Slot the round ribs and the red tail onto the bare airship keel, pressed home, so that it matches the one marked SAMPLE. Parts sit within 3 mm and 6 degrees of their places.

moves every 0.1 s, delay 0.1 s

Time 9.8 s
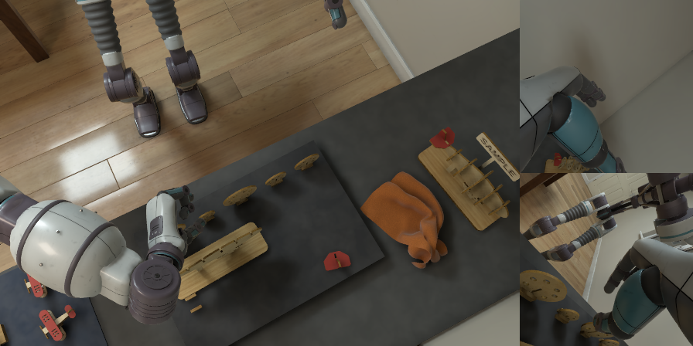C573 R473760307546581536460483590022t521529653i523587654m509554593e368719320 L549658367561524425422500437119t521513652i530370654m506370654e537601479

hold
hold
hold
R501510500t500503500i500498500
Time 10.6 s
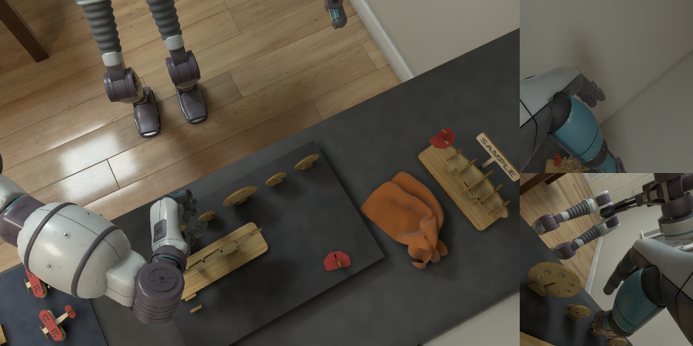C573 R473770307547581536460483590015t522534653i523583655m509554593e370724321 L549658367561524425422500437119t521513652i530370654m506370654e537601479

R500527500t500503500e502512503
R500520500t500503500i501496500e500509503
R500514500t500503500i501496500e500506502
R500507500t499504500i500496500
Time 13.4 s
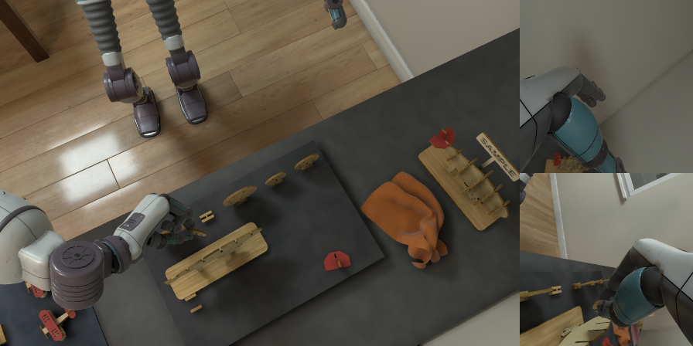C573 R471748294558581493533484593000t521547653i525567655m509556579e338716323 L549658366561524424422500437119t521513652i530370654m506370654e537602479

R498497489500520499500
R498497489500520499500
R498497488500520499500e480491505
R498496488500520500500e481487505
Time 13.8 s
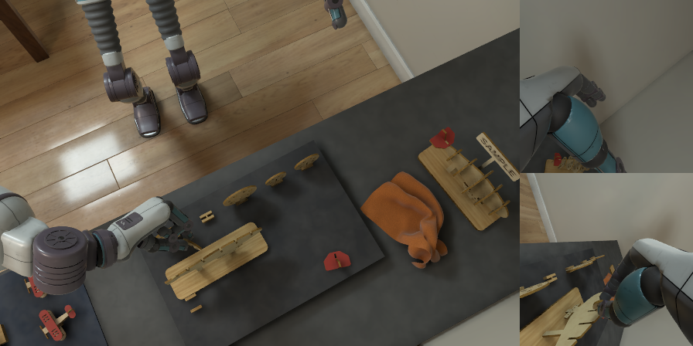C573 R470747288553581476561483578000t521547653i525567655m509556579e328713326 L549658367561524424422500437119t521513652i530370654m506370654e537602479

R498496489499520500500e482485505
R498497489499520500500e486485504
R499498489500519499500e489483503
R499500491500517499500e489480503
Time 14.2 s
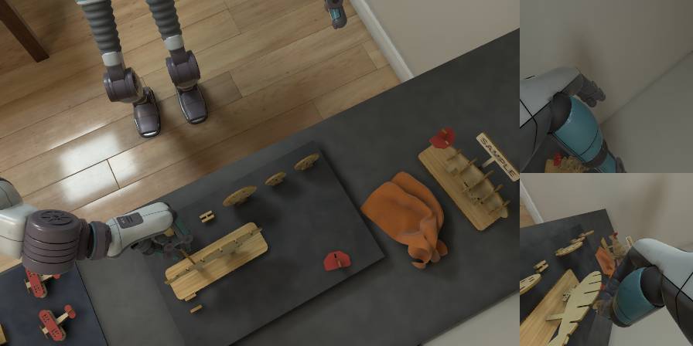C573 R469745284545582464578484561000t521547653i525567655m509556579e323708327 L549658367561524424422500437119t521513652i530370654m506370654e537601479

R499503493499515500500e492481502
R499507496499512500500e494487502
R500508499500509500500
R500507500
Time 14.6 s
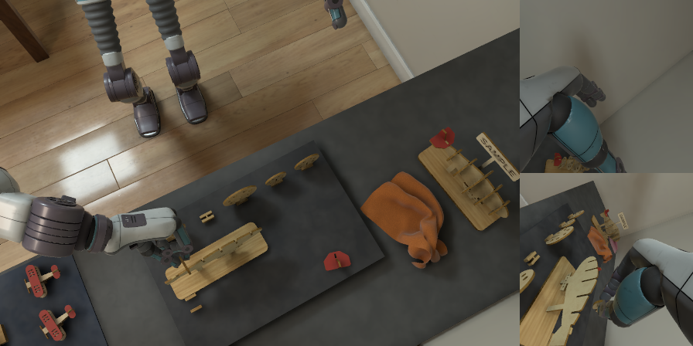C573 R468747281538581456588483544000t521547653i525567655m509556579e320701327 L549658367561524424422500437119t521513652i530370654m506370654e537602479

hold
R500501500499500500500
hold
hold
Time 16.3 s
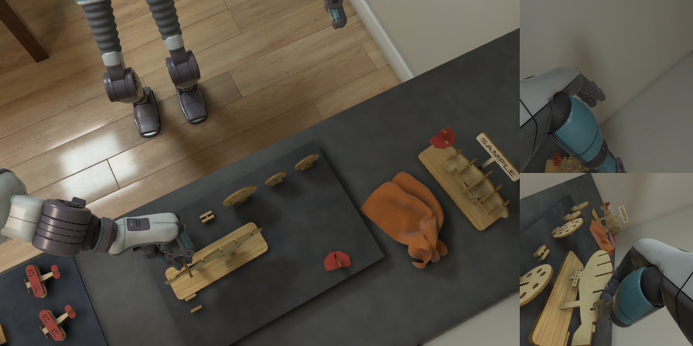C573 R468758280539580455589480541000t521547653i525567655m509556579e319706328 L549658367561524425422500437119t521513652i530370654m506370654e537601479

R500509500
R500512500
R501513500
R501511500
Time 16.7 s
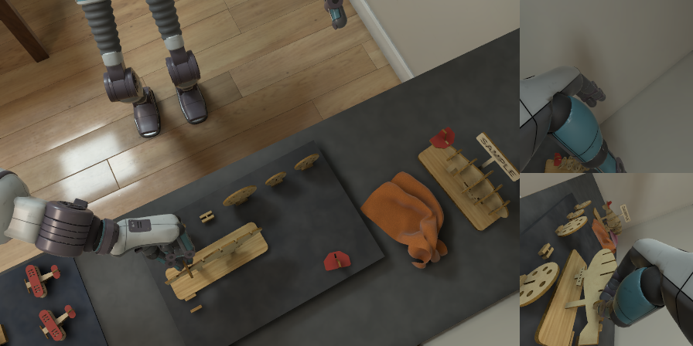C573 R468761280539580455589480541000t521547653i525567655m509556579e319708328 L549658367561524425422500437119t521513652i530370654m506370654e537601479

R501508500
hold
R500503500500500501500
hold
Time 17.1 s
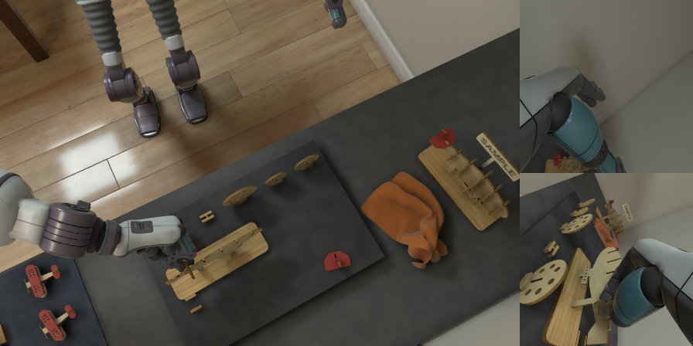C573 R468764280539580454589480541000t521548653i525567655m509556579e320710328 L549658367561524424422500437119t521513652i530370654m506370654e537601479

hold
R500500500t501506498i501494498
R500499500t500502499i500498499
Rt500499500i500501500
hold
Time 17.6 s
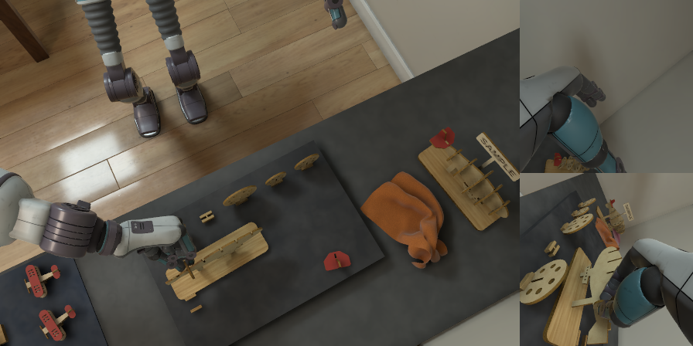C573 R468764280538580454589481541000t521547653i525568655m509556579e320709328 L549658367561524425422500437119t521513652i530370654m506370654e537601479

Rt500499500
R500498500t500499500i500501500
R499488501t500497500i499503500e498491500
R499476502t500492500i499508500m500499503e497485500
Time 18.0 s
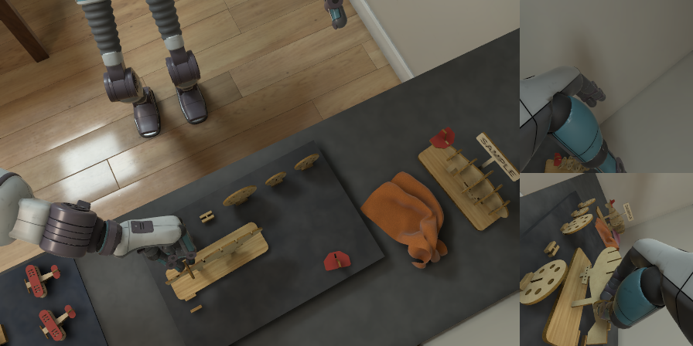C573 R468763280538580455589481541000t521545653i525569655m509556579e320709328 L549658367561524425422500437119t521513652i530370654m506370654e537601479

R502465505500497501500t501491500i499510500m500498505e500484499
R506464510500493502500t500494500m500499509e503488498
R513473515501487502500m500500507e512498495
R518488519501483503500m500501505
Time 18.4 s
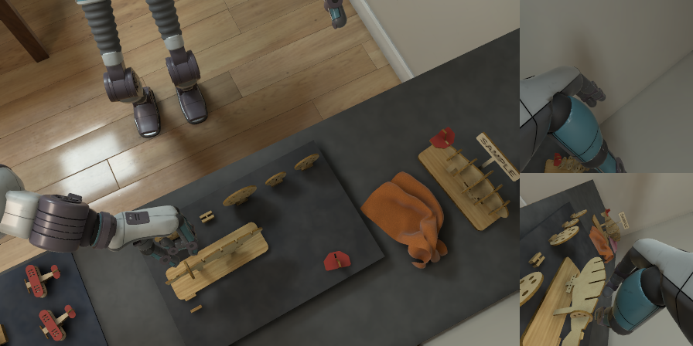C573 R470750284540581457587482547009t521537653i524579655m509554587e320704328 L549658367561524425422500437119t521513652i530370654m506370654e537601479

R522497520501481504500m500500503
R522499520501481504500m500500503
R522498521501481504500m500500503
R522498521501480504500e536504490
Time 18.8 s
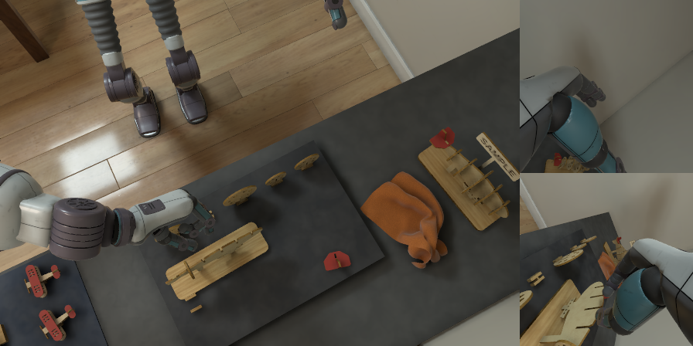C573 R479748294546584470570486570010t521537653i523580655m509554592e332708324 L549658366561524425422500437119t521513652i530370654m506370654e537601479

R522498521501480504500e536501491
R522497521501481504500
R522499521501481505500
R523501521501481505500
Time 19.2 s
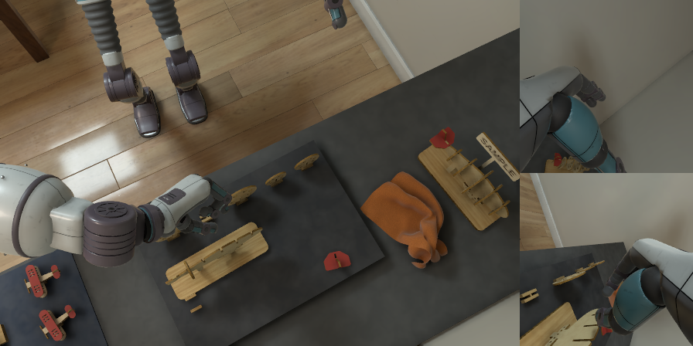C573 R487747302548586483552488585010t521537653i523580655m509554593e343709321 L549658367561524425422500437119t521513652i530370654m506370654e537601479

R523503521501481504500e544500495
R523505521501481504500e546499496
R522505521501481504500e546499498
R523506521501481505500e549500500
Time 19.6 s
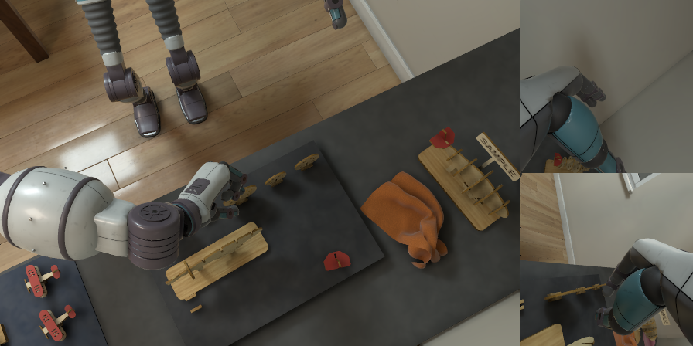C573 R496749311546589497527489596010t521537653i523580655m509554593e360709319 L549658367561524425422500437119t521513652i530370654m506370654e537601479

R523506520501481505500e550497502
R523507521501481505500
R523506521500481504500
R523508521500481504500
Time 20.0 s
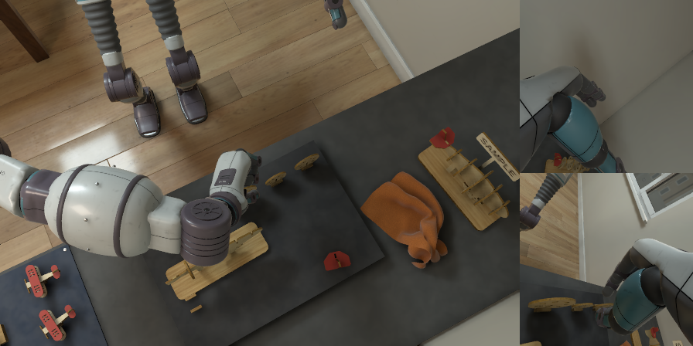C573 R505751320540591510501488599010t521537653i523580655m509554593e380709320 L549658367561524425422500437119t521513652i530370654m506370654e537601479

R520513518500482504500
R516520514500483504500e545502511
R510528508500485504500e536507512
R506533504500487503500e531510511
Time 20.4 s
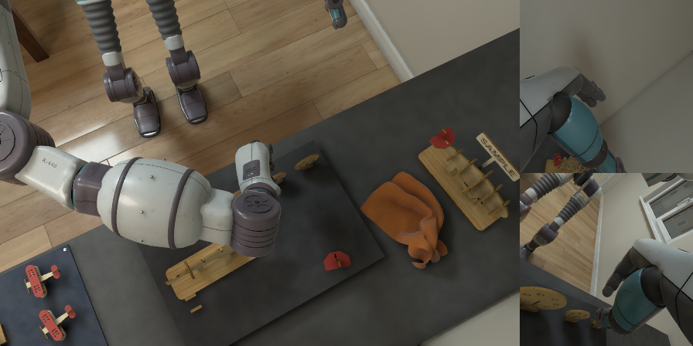C573 R513757327532592520476487596010t521537653i523580655m509554593e399710323 L549658367561524425422500437119t521513652i530370654m506370654e537601479

R502532501500490503500e523512510
R501526500500493502500e517508507
R500514500e509504503
R500505500e503501501
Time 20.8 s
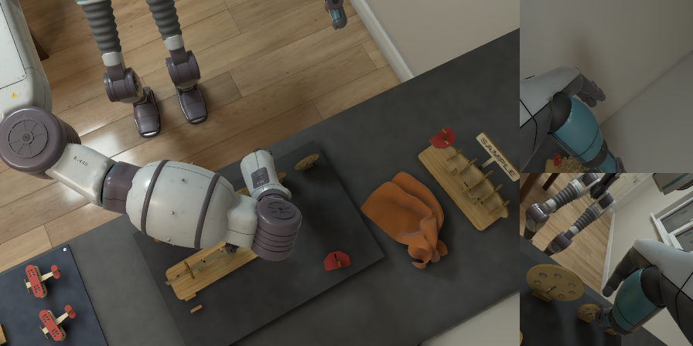C573 R513770328526593525464485592010t521537653i523580655m509554593e410715328 L549658366561524425422500437119t521513652i530370654m506370654e537602479

R500500500499500500500
hold
R500501500i500498500
R500506500t500504500i500495500
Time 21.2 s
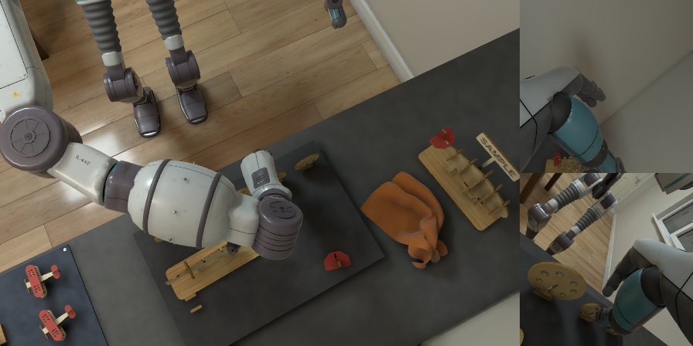C573 R513770328527593524464486592010t521537653i523579655m509554593e410715328 L549658367561524425422500437119t521513652i530370654m506370654e537601479

R499512501i500495500
R499517501i501494500
R499517500500499499500t501503500i501494500
R500513500t500503500i500494500
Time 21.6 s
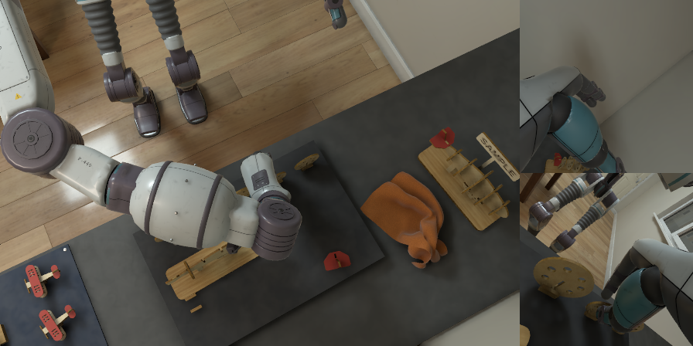C573 R513776329527593525464486592002t521541653i524572655m509554593e410718328 L549658367561524425422500437119t521513652i530370654m506370654e537601479

R500507500t500503500i500494500
Rt500503501i501494500
R500501500t500503501
Rt500505500
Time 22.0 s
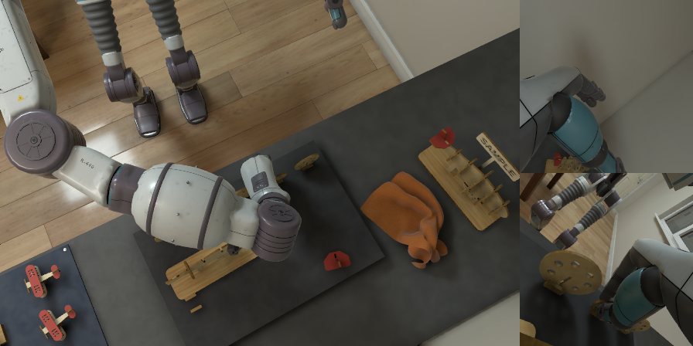C573 R513777329527593525463486592000t521544654i525566655m509554593e410720329 L549658367561524425422500437119t521513652i530370654m506370654e537601479

Rt500503499i500497499
Rt501505498i501493498m500500498
R500498500t501508497i502490497m500499496
R500489500500501500500t501509497i502490497
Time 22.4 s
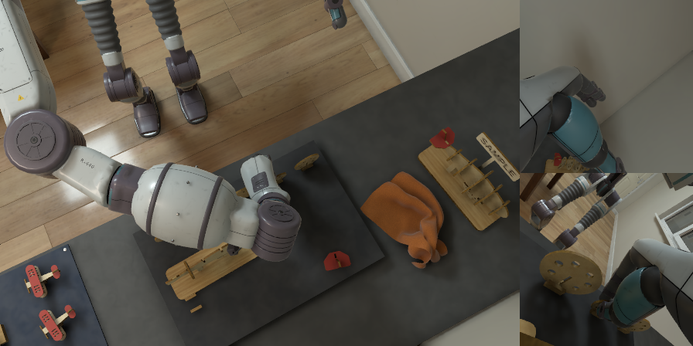C573 R513778328527593525463486592000t521545653i525565655m509554591e410720329 L549658367561524425422500437119t521513652i530370654m506370654e537601479

R500478499500502500500t501511497i502489496m500500496e495487496
R498469496500507500500m500500496e486483492
R496466493500513500500m500500496e477484489
R494467490500518500500m500500496e470487488
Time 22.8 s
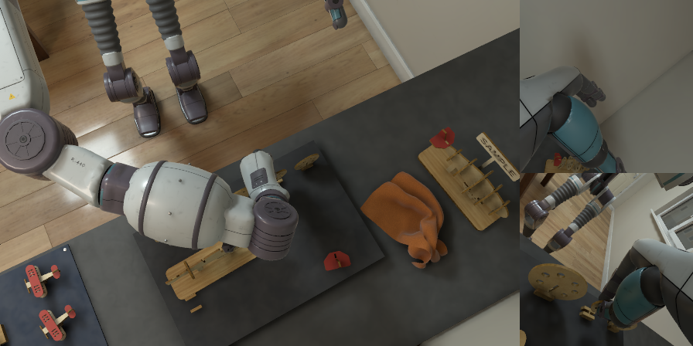C573 R513768328528593522470487594000t521546653i526564655m509554586e408715327 L549658367561524424422500437119t521513652i530370654m506370654e537602479

R494467489500519499500e467488489
R494469489501520499500m500500496e466489490
R494470489501520499500e469487490
R494473488501520500500
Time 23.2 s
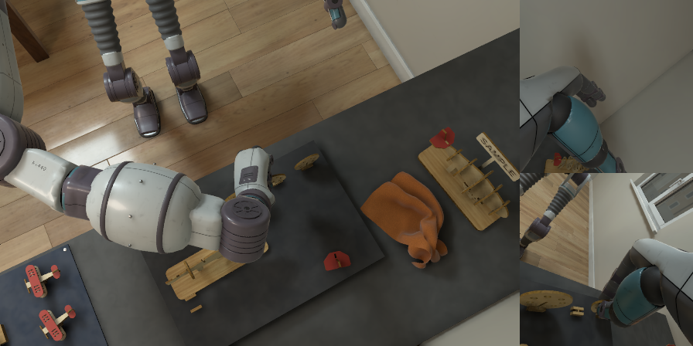C573 R510754322534593513499487599000t521546653i526564655m509554581e392708322 L549658366561524424422500437119t521513652i530370654m506370654e537601479

R494477488501520499500m500501498
R494484487500520499500
R493490487500520499500e469493495
R493494486500519499500e471492496
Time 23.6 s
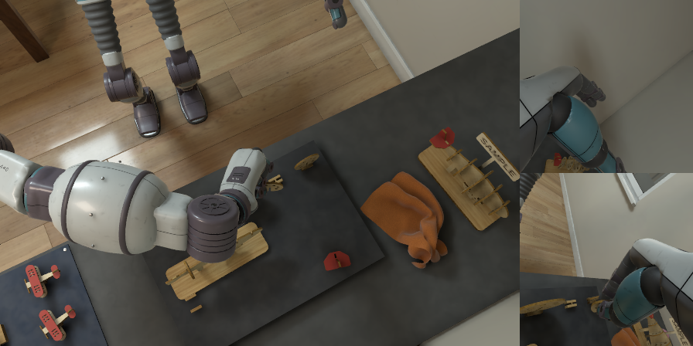C573 R508747317536593504524487596000t521546653i526564655m509555579e383706320 L549658367561524424422500437119t521513652i530370654m506370654e537602479

R493496486501519499500
R494497486500520499500
R494497487500520499500
R493496487500520499500e474490499
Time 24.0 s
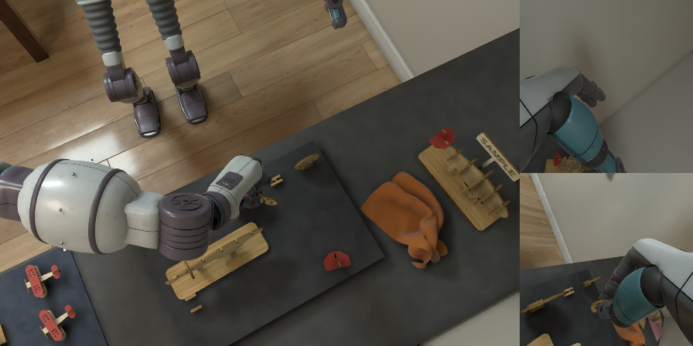C573 R506745311536593494549486586000t521546653i526564655m509555579e372703319 L549658367561524424422500437119t521513652i530370654m506370654e537602479

R493496486500520499500e474487500
R494496486500519499500e478485500
R494496486500519499500
R494497486500519500500t503510497m500501500
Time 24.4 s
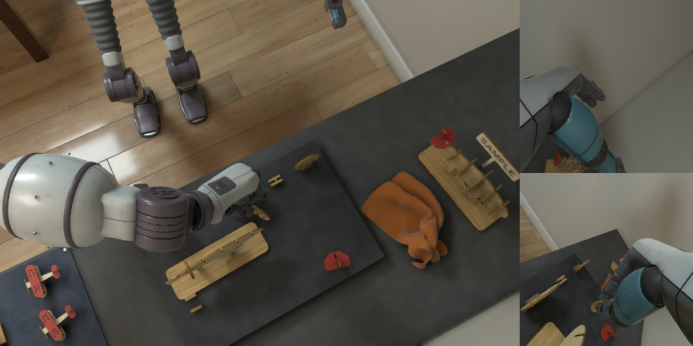C573 R503743304532593484573486567000t521546653i526564655m509555579e360696318 L549658367561524424422500437119t521513652i530370654m506370654e537602479

R494496487499519500500
R495500489499517500500
R496502492499515499500e491480502
R498507496500512499500 Le500498499
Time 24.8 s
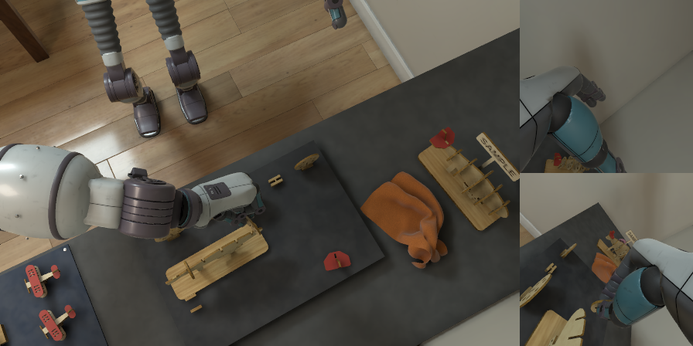C573 R501742300528593478586486549000t522546653i526564655m509556579e356691319 L549658367561524424422500437119t521513652i530370654m506370654e537602479

R499508498500509500500
R500506500500505500500
hold
hold
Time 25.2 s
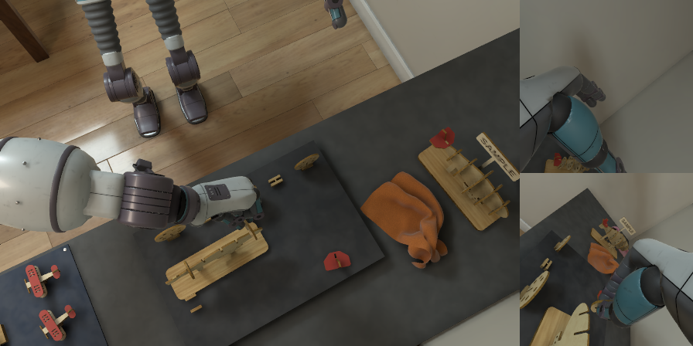C573 R500745299526593475591486539000t522546653i526564655m509556579e354685320 L549658367561524425422500437119t521513652i530370654m506370654e537601479

hold
R502504501499502500500
R504509502499504499500
R504514502499504499500
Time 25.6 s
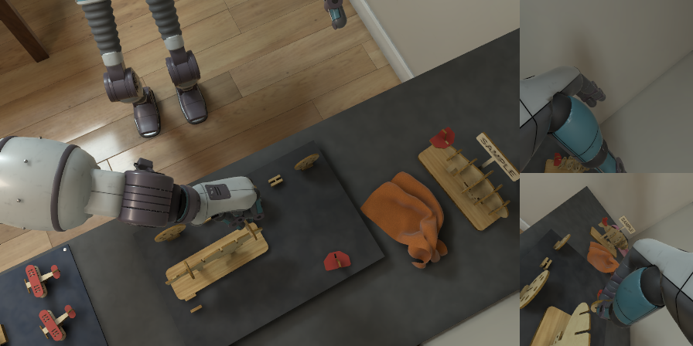C573 R501746299525593474592486538000t522546653i526564655m509556579e354685320 L549658367561524425422500437119t521513652i530370654m506370654e537601479

R502516501500503499500
R501517501
R500517500
R500512500
